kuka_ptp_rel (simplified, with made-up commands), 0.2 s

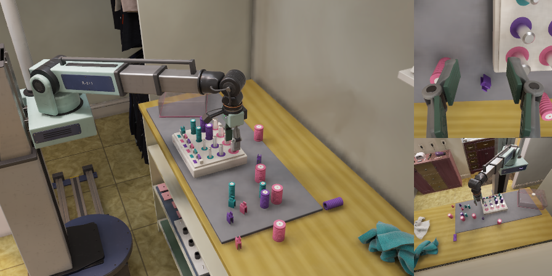R joints 42 96 124 124 0 -96 -43, 571 -471 1005, 0 1 -100, -1 100 1, 53. Torso joints 668. Base. Camera 71 -1564 1854, 29 77 -57, 93 -37 -3

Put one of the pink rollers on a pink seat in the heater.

PTP_REL {A1 1.61, A2 -0.75, A3 20.9, A4 21.0, A5 0.00, A6 0.74, A7 -1.62}
